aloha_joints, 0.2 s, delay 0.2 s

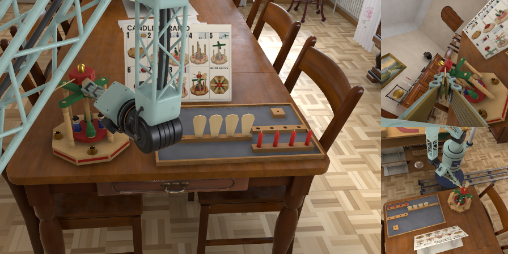R joints 51 39 144 97 81 54, 605 -190 1008, 84 52 -16, 17 -53 -83, 1. Torso joints 33. Base. Camera -358 -345 1544, 82 -11 -57, -11 -99 4
[0.896, 0.687, 2.505, 1.698, 1.412, 0.949, 0.01, 0.033, 0.000, 0.000, 0.000]

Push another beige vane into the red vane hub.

[0.896, 0.687, 2.509, 1.705, 1.413, 0.945, 0.13, 0.033, 0.000, 0.000, 0.000]
